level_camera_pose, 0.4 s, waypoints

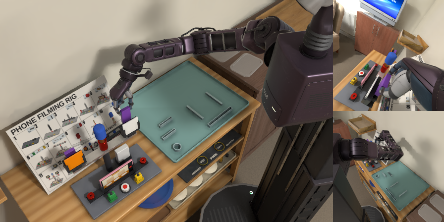R -158 900 780, 14 97 -21, -80 -2 -60, 19, tips 13 17 104, 13 61 105, 6 37 53, -8 36 47, -18 35 43. Base. Camera 1184, -1 76 65, 100 1 0
R461725445514597479420498440019t500500500i500500500m500500500r500500500l500500500 B500500500

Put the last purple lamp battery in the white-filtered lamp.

R461727445514597479420498440004t502519495i502481495r500499501
